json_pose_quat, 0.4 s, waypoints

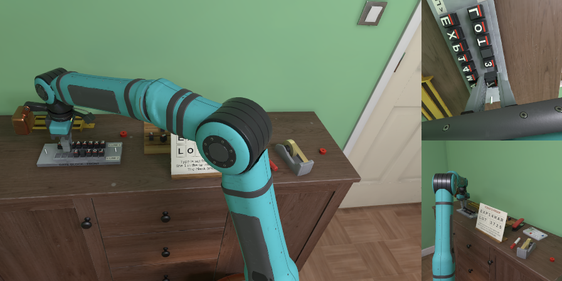R 493 658 68, 3 8 -100, -99 -10 -4, 21. Camera -249 284 745, 76 -9 -64, -4 -99 9
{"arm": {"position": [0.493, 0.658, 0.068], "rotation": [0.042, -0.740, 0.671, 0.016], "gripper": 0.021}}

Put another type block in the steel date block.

{"arm": {"position": [0.493, 0.657, 0.061], "rotation": [0.044, -0.743, 0.667, 0.013], "gripper": 0.000}}
